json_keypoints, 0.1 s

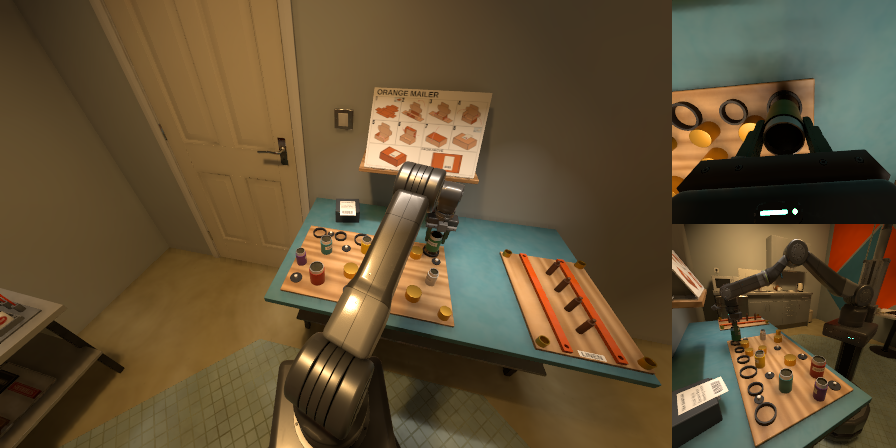R 626 -444 842, -1 1 -100, -28 -96 0, 52. Base. Camera -82 -7 1540, 76 -3 -65, -4 -100 0
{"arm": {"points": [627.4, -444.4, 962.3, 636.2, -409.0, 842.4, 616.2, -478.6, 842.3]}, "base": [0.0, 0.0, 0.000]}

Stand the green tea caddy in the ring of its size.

{"arm": {"points": [627.5, -444.6, 954.2, 635.7, -414.4, 834.2, 618.3, -474.7, 834.2]}}
